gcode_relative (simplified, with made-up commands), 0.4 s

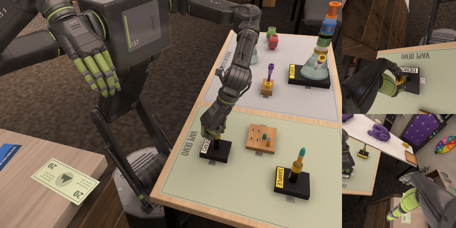R 340 -338 429, 0 0 -100, 100 0 0, 96, tips 15 -12 123, 21 106 124, 4 106 125, -13 107 122, -28 104 102. L 450 -19 97, 15 23 -96, 48 83 27, 22, tips 16 -28 124, 24 -65 126, 6 -66 125, -10 -42 56, -22 -41 51. Base. Camera 838 -587 738, -57 53 -63, 72 69 -7

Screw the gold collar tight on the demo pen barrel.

T2 G91 G1 X0.1 Y0.0 Z-0.1 A0.1 B-0.4 C-48.9 S7.5
